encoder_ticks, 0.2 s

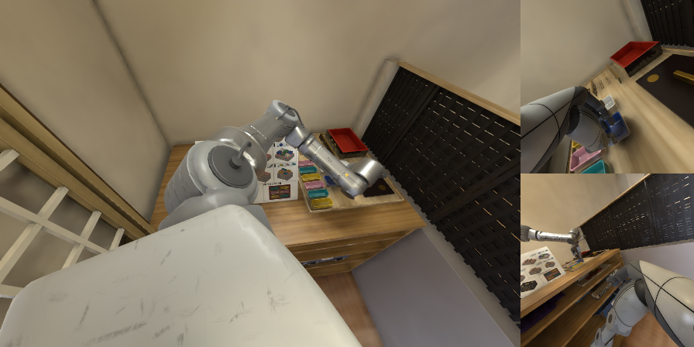R joints -60 5 10 138 91 -68 -27, 139 -165 56, 0 85 -52, 99 8 14, 104, tips 9 -10 133, 25 112 135, 6 113 135, -11 113 131. L joints 55 56 -84 101 39 -96 138, 630 383 71, 3 9 -100, -31 -95 -9, 14, tips 16 -36 135, 26 -66 136, 7 -66 135, -11 -43 71. Torso joints 848. Base. Head 64 48. Camera 87 72 695, 29 60 -75, 90 -43 0
1369,2105,2156,3616,3083,1273,1736,104,9,-10,133,25,112,135,6,113,135,-11,113,131,2674,2684,1098,3202,2493,957,3623,14,16,-36,135,26,-66,136,7,-66,135,-11,-43,71,848,0,0,2048,2779,2598

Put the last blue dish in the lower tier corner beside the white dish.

1369,2105,2156,3616,3084,1273,1736,104,9,-10,133,25,112,135,7,113,135,-11,113,131,2677,2686,1094,3203,2494,960,3625,14,16,-36,135,26,-66,136,7,-66,135,-11,-43,71,848,0,0,2048,2779,2598
